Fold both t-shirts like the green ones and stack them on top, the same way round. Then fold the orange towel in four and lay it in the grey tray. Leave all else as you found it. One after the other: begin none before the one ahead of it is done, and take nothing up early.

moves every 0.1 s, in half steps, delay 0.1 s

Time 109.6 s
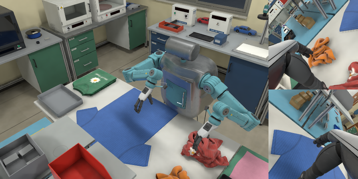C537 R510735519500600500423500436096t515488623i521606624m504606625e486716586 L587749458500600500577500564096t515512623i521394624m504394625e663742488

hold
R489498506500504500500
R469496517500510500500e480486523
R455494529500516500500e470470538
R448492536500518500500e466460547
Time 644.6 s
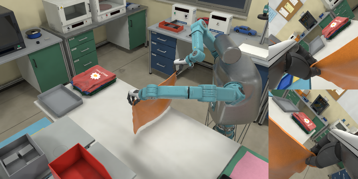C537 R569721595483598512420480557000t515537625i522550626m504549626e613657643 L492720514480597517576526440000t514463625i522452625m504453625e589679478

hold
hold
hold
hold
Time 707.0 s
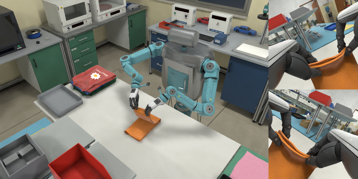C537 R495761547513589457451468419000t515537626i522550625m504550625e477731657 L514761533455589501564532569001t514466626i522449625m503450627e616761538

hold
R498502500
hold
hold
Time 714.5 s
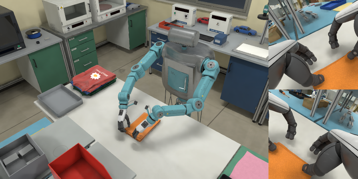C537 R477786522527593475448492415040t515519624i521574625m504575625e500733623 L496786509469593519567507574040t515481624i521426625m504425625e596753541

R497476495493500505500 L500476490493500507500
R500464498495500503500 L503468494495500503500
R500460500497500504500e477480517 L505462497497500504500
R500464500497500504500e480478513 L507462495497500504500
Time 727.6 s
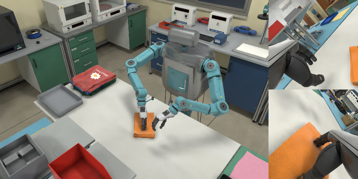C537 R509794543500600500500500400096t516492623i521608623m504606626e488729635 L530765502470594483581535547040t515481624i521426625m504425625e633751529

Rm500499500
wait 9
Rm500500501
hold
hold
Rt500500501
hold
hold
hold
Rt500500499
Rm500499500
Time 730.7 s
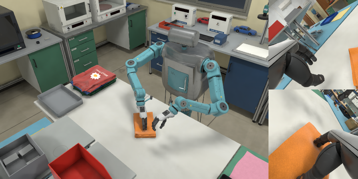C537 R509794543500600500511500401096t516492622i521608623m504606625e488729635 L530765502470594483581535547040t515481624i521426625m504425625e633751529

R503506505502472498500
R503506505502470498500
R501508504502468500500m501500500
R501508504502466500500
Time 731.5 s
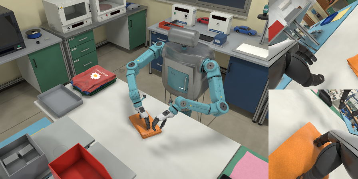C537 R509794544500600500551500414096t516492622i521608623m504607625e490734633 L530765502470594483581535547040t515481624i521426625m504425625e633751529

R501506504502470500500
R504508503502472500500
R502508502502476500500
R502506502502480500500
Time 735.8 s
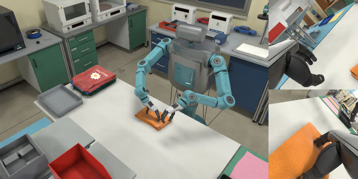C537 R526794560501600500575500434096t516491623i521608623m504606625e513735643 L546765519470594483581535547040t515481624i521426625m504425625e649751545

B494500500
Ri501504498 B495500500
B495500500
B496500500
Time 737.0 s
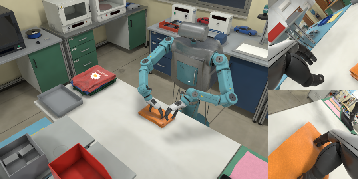C537 R534794568501600500575500434096t516492623i522608623m504607626e521735651 L554765527470594483582534547040t515481624i521426625m504425625e657751553

B446500500
Rt502501501i500504498m501498500 B452501500
B463501500
B477500500
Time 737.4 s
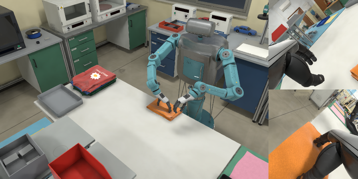C537 R551794585501600500575500434096t516492623i522608623m504606626e537735667 L571765543470594483581534547040t515481624i521426625m504425625e673751569

Rt501501500
Rm500499500
hold
Rt499500500 L500500498
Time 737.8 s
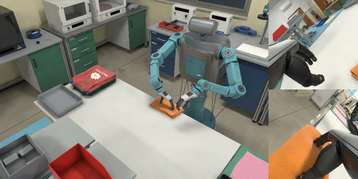C537 R555794589501600501575500434096t518492623i522608623m505606625e542735671 L575765547470594483581534547040t515481624i521426625m504425625e678751573

Rt498501500
Rt497501500
Rm499499501
hold
Rt497501500m498499501
hold
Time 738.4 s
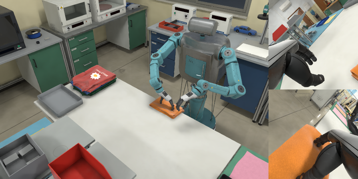C537 R555794589501600501575500434096t517492623i521608623m505606625e541735671 L575765547470594483581534547040t515481624i521426625m504425625e677751573

R500500500500500500500i500503498
Ri500503498
Rt498501500i500503498
hold
Ri501504498m499500500
hold
hold
hold
Rt500501500
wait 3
Rm500500499
hold
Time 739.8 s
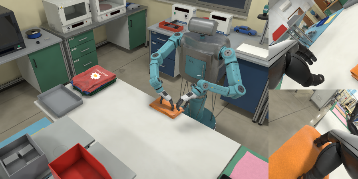C537 R555794589501600501575500434096t515492622i521608623m504606625e541735672 L575765547470594483581534547040t515481624i521426625m504425625e678751573

Ri501504497
hold
hold
Rt501500501m500500501
Rt501500500
hold
hold
R500504500
hold
hold
Rm499500500
hold
hold
Rm499500501
Ri500504498
hold
hold
Rm499500500
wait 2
R500488500m499500499 L505500507497500504500t500502500i500498500m500498500
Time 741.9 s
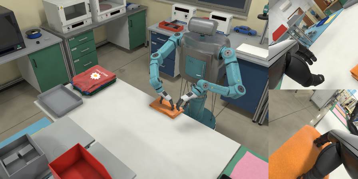C537 R555794589501600500575499434096t516492622i521608623m504606626e541735671 L575765547470594483581534547040t515481624i521426625m504425625e678751573

R500472500 L510500514497500506500t500507500i500493500m500493500
R500462500i500502499 L513502520497502508500t500513500i500487500m500487500
R498460500500502500500t499497501i500499500m501500500 L513502522495502507500t500517500i500483500m500484500
R498466502496508497500t499496501i500499501 L512502524495500507500t500514500i500487500m500487500
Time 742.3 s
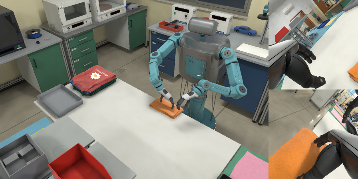C537 R555788589501600501575500434096t516492622i521607624m503606625e540733672 L577765550466592481580539545058t515489624i521416625m504416625e681753574

R499472504493516495500 L512500526497500508500i500492500
R496474510489522494500 L509502530497500508500
R498476514489524494500 L509504532497500508500
R497478520487526492500e461494555 L506506535497500508500
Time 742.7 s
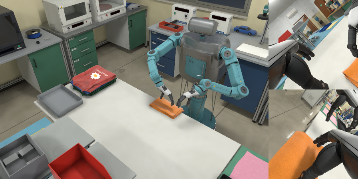C537 R555782590504600494566493425096t515488623i521606624m504606625e534732678 L579765556461589478578545544079t515501624i521406625m504406625e685756576

R497478522487526492500 L506508537495500507500
R496478526485528492500 L504508539495500507500
R497484530485528492500 L504510539497500508500
R497488532485528490500 L504510539494500509500
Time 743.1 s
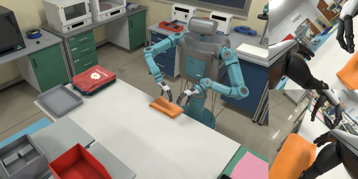C537 R554777594507598483549482415096t515488623i521606624m504606625e526730690 L580766564456586475575551542080t515501624i521406625m504406625e688760580

R499490532485530490500 L506512541494500509500
R501494533485530492500 L508512540494500509500
R503498531483530493500 L508512538494500509500
R509504534478528497500 L510512538494500511500
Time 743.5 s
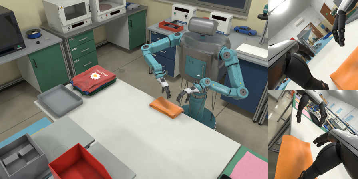C537 R554775601508595471528470409096t515488623i521606624m504606625e521731704 L581769572450582472571557540080t515501624i521406625m504406625e691766586

R510504536476526500500 L512514538494500513500
R512504538474528500500 L516514539492500513500e529526537
R514506539474528500500 L516514539492500513500e528524539
R514508539473528502500 L514516537492500513500
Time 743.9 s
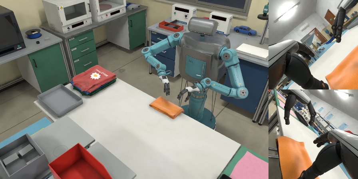C537 R556776608501588453509453412096t515488623i521606624m504606625e523744717 L583771580443575467566566537080t515501624i521406625m504406625e696772593

R514508539473528502500 L515516535494500513500
R514508537475528502500e559574552 L515518533494500513500
R515510533475528502500e566570545 L511520530492500513500
R512512526475528502500 L508522524492500513500
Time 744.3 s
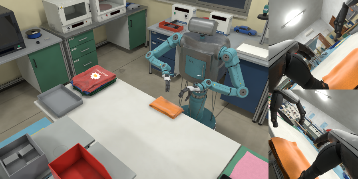C537 R559776616490578438493437422096t515488623i521606624m504606625e533761730 L586774588436567464559574533080t515501624i521406625m504406625e702777604

R511514520475528502500 L505520519494498513500
R508512513475524502500 L502520514494498513500
R505514509475522504500 L500522512492500515500
R503518505474520508500 L499522508489500518500
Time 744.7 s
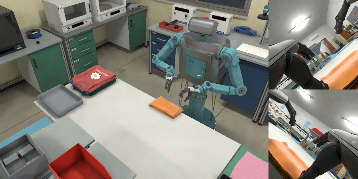C537 R560778620477565428480424438096t515488623i521606624m504606625e550775737 L587778591430559460551581529080t515501624i521406625m504406625e705781618

R504522503474516512500e583538515 L497528508489500518500e485522609
R502524502478510513500e567526511 L494534509492500513500e501500496
R500526500482508511500e554518505 L499530504492500513500e515478405
R502528498484508510500 L505520497491500517500e510478412
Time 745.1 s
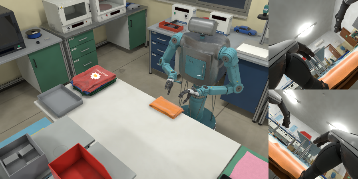C537 R560783620465550421480414454096t515488623i521606624m504606625e567783741 L586784593424548457542588523080t515501624i521406625m504406625e704784631

R502530500482510509500 L502522502491500517500e495490455
R502532500480510509500 L499528506491500517500e486498473
R500532498480508509500 L498530502491500517500
R500530498480508509500 L500528500492500515500
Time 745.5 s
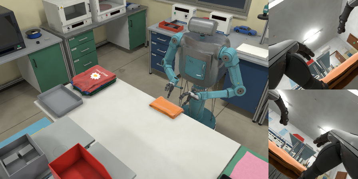C537 R561789620457537418484407467096t515488623i521606624m504606625e572785739 L586789593418535454530594517080t515501624i521406625m504406625e704782617

R500530500483508507500 L500526502492500513500
R502524498487506506500 L500522502494500511500
R502514498493504505500 L498514500
L500504500
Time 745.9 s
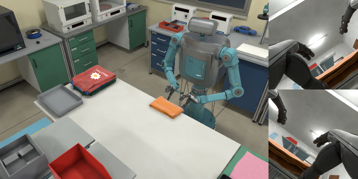C537 R561794619451525416487403479096t515488623i521606624m504606625e572786734 L586794594416524452521597512080t515501624i521406625m504406625e700782615

hold
L500500500
hold
Rt500502501i500498501m500499500
R498504500498500500500t500507501i500490501m500493500 L498506498498500502500
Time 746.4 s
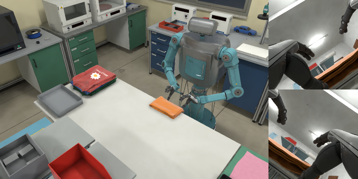C537 R561794619450524417488403479096t515488623i521606624m504606625e572786733 L586794594416525452521597512080t515501624i521406625m504406625e700782615

R494512499493500503500t500511501m500488500 L497516495495500505500
R489516494491500505500t500506500m500495500 L493522491494500509500
R485518492489498506500t500505500i500497500m500495500 L489524490494500513500
R483516489487498508500t500504501i500495501 L488520486492500513500
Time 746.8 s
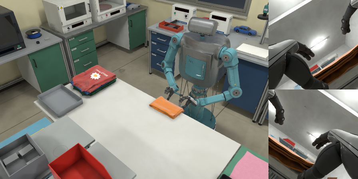C537 R559796619450519415490402484084t515498624i521596625m504597625e572786730 L585797592415519451516598509080t515501624i521406625m504406625e696783614

R482512487487500508500t500510501i500492501m500495500 L484516485492500513500
R480508485489500506500t500501500i500499500m500498500 L483512481494500513500
R480506483489500506500t500498499 L481508481494500511500
R480504483491500507500 L483506481494500509500
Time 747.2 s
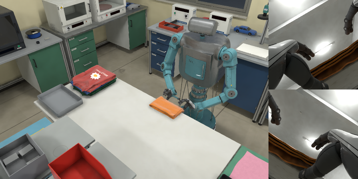C537 R555798616450508414496400493074t515503625i521591626m504594625e570786723 L582800589413507451506600503080t515501624i521406625m504406625e687784613

R484502483493500505500i500502500 L484504483495500507500
R490500488496500501500t500499500 L490502488
R495500495 L495500495500500502500
hold
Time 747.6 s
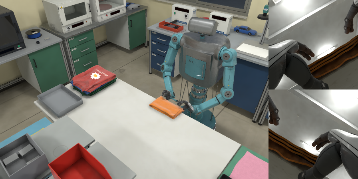C537 R552799613450502413498400499080t515499624i521594625m504594625e569786716 L579800586413502451502600500080t515501624i521406625m504406625e680785612

hold
hold
hold
R495498495497502504500t500504500i500497500m500496500 L497498493t500496500i500505500m500503500
R491498491495502505500t500510500i500492500m500491500 L494496489498500502500t500490500i500510500m500509500
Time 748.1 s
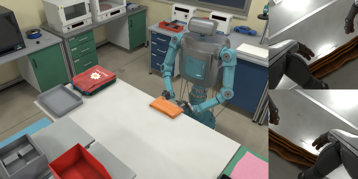C537 R552799613450502414499400498080t515499624i521594626m504594625e569786716 L579800586413501451501600501080t515501624i521406625m504406625e679785612

R491496491t500513500i500489500m500488500 L492494489497500504500t500487500i500513500m500512500
R493494493498500502500t500512500i500489500m500488500 L493494495497500504500t500488500i500513500m500512500
R496494497498500502500t500505500i500494500m500498500 L496492497t500491500i500506500m500506500
R498494500t500507500i500496500m500498500 L498492500t500501500i500505500m500505500
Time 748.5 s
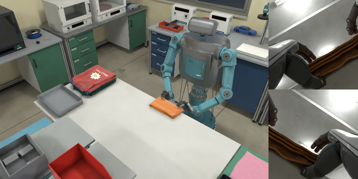C537 R550797611449498414501400501054t515512624i521582626m504581625e569785713 L577799584413499451499600499054t515489624i521420625m504419625e677784611

R500492500500500500500t501518498i500490499m500495499 L500488500502500500500t500497500i500501500m500501500
R500492500502500498500t502530494i500483497m500490498 L500486500502500498500t500493500i500504500m500502500
R500490500505500497500t502533493i499483497m500490498 L498488500503500494500
R502484500507500497500t502531493i499490498m500495499 L498488500503500492500t500490500
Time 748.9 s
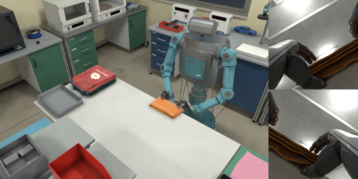C537 R550798611449501414500400499043t516513625i521569624m504575624e568785713 L577797584413501451501600500055t515492624i521423625m504421625e679784610

R502480498507500497500t499503500i500510502m500504502 L498486498503500492500t500488499i500503499m500501499
R502480498505500497500t499504500m500505502 L499488496503500494500t500488499i500504499m500503499
R502482500505500497500t499506499 L498486498503500494500t500486499
R502490500507500495500t499512499 L498488498503500494500t500484499i500503500
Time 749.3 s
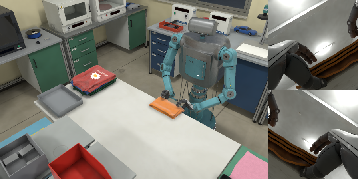C537 R550796610449507414497400494053t515507625i521574625m504576625e567785717 L577796584413508451507600504051t516492625i521428624m504423624e683784610

R502490502507500497500t500515499 L498488500503500496500t499482498i500503500m500502500
R500498502507500497500t500509499 L500488500503500496500t500480498i500503500
R500500500t500501500e507502509 L500488500501500496500t500479498m500502500
R500498500502500498500t500497500 L502488500500500498500t500477498i500502500e509502506
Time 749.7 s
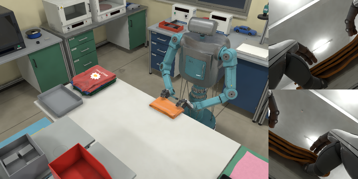C537 R550794610449512415494401489040t515521624i521576625m504577625e567785720 L576795583414514452512599507051t516494625i521431624m504426624e685783609

R500496500502500498500t500496501 Lt500476498i500502500
Rt500496501 L502490502t500474497i500503499m500501499
Rt500497501 Lt500472497i500503499m500502500
Lt500471496
Rt500498500 Lt500470496i500502500m500501500
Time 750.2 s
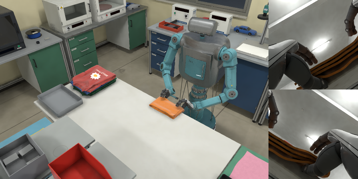C537 R550794610449514415493401488045t515517625i521576625m504577625e568786721 L576795583414514452512599507049t517495625i521435623m504428624e686783610

L502492502t500469496i500502500m500501500
R502500502 L504498503t500467495i500503499m500502499
R503500505 L505504505t501466495i500503499
R505500505t500501500 L507504507t501465494i500504499m500503499
R505498505t500502500 L509500509t498491500i500485503m500493502
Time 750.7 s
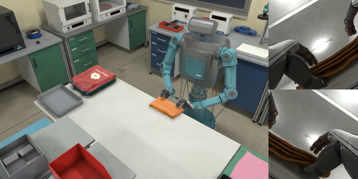C537 R550794611449514415493401488046t515515625i521576625m504577625e568786721 L576796583414514452512599507042t516491625i521438623m504430623e686784610

R505498505 L509496509t498491499m500493502
L509492509500500498500t498490499i500486502
L507500505t499492499
L504502501t500499500
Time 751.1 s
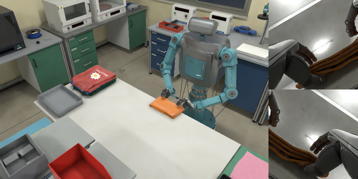C537 R551794611449513415493401488045t515516625i521576625m504577625e568786722 L577794585414513451511599506043t515482624i521424626m504424625e687783611

L500498500t501502500
L500496500
hold
L500500500t500501500
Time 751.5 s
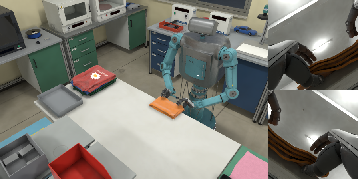C537 R551794611449514415493401488045t515516625i521576625m504577625e568786722 L578794585414514451512599507043t515482624i521423625m504423625e688783610

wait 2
R502500500t500506500i500495500m500495500 L498500500t500495500i500505500m500505500
R502502502 L498502500
R502502502502498498500m500495500 L498502502i500505500m500505500
R500504500505498497500t500505500i500496500m500495500 L498502502500500498500t500496500i500505500m500505500
